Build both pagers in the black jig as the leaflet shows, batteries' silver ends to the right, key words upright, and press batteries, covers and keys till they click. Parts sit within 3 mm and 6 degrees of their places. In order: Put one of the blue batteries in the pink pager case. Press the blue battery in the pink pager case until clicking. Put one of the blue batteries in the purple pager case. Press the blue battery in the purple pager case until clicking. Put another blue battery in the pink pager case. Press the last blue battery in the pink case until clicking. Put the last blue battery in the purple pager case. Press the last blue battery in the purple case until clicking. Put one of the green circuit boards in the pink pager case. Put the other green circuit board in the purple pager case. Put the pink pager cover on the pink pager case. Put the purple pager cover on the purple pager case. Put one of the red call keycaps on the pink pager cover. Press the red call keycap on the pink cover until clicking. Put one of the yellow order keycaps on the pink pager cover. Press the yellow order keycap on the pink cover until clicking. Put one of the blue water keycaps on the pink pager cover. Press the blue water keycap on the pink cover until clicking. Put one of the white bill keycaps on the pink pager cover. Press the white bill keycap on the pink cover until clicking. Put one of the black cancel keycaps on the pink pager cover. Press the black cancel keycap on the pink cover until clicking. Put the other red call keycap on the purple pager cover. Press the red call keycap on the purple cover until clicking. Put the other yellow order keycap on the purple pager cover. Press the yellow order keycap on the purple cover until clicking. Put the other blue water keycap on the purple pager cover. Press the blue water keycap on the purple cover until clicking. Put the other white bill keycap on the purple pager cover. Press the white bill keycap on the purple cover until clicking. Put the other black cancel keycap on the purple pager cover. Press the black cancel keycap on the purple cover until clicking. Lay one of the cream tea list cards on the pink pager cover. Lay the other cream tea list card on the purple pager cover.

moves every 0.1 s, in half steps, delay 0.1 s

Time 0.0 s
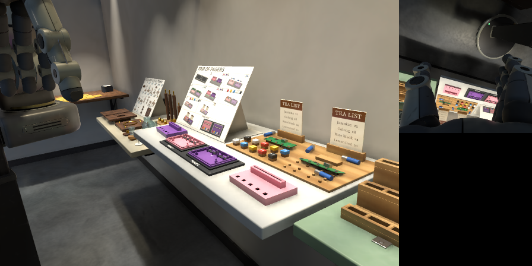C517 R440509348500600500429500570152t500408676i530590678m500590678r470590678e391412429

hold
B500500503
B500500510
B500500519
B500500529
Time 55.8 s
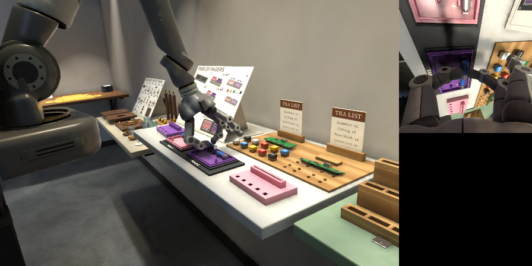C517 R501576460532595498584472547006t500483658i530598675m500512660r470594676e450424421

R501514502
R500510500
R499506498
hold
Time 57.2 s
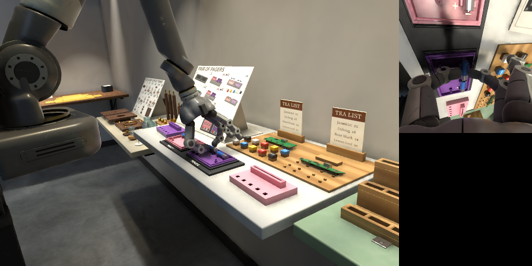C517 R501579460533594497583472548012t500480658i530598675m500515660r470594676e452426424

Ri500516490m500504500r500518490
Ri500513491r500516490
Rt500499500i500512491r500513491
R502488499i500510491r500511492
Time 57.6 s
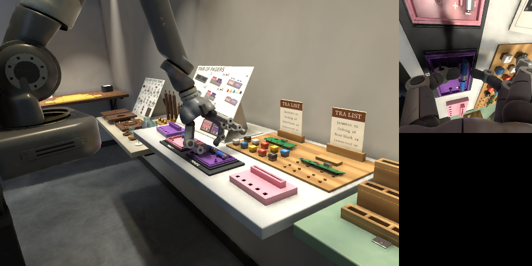C517 R501579460533594497583473548021t500477658i530615665m500521660r470614665e452426424

R505468503r500507494
R512470505502502499500t500501500i500504497r500503497
R517498508502502501500i500505496r500502498
R516524506501502502500
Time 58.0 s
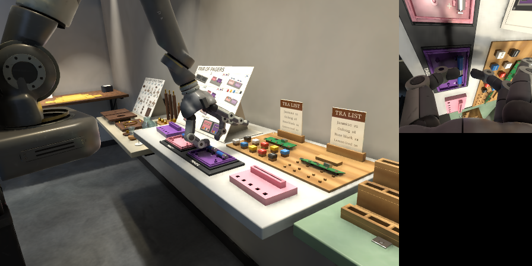C517 R503574461533594498583472547021t500477658i530621660m500521660r470621660e450424421

R509534504i500502498r500503497
R502532501r500504496
R503530503t500498504r500504496
R505524505t500496506
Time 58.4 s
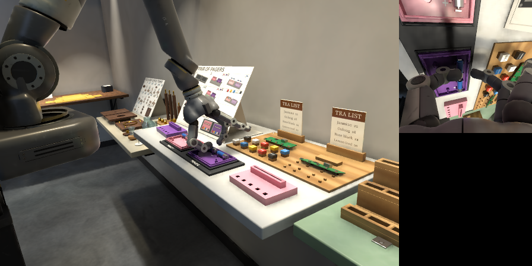C517 R504579461532595498584473547016t500481652i530624657m500521660r470621660e454427424

R506516507t500493509
R506500507t500492510
R506474507t500490511
R504462505t500490511
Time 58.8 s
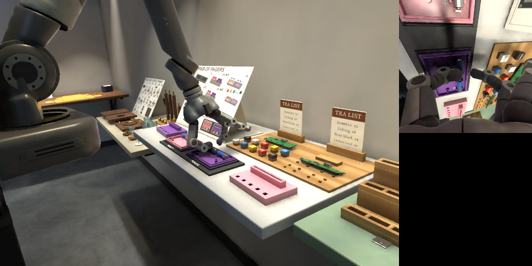C517 R504578461532595498584473547017t500480655i530624657m500521660r470621660e454427423

R500462500t500495505
R499472498t500501499
R500486500t500504496
hold
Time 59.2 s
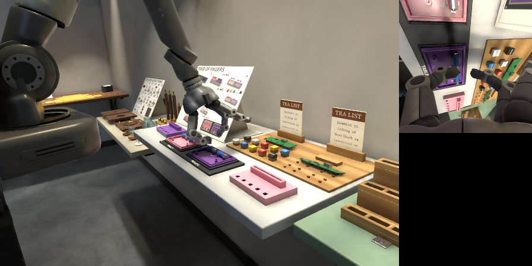C517 R505571461532595498584472547023t500474661i530624657m500521660r470621660e450423419

hold
hold
R519474501501492502500
R540450503501480502500
R556444501501470504500
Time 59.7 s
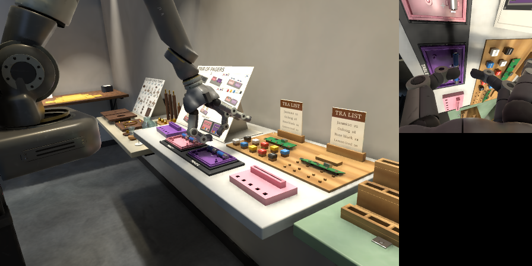C517 R506569462532595499583473549021t500477658i530624657m500521660r470621660e449422417

R563452503502464506500
R570460505502460506500
R574472504500454508500e553524437
R575482501500450508500e568538433
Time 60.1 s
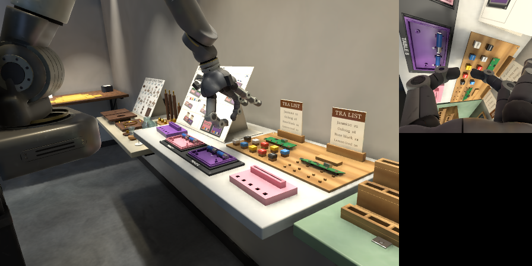C517 R519558463528596507568475568021t500477658i530624657m500521660r470621660e453422405

R580490502500448506500e577550434
R582494504500444506500
R585500505498442507500
R587506504496440507500
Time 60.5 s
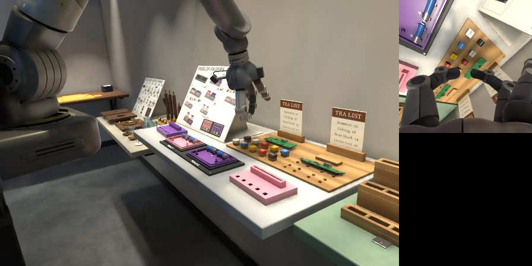C517 R536555464517597515538479590021t500477658i530624657m500521660r470621660e469433392

R583510507496438507500
R576520510495436505500
R568532512493436506500
R556548513493438504500
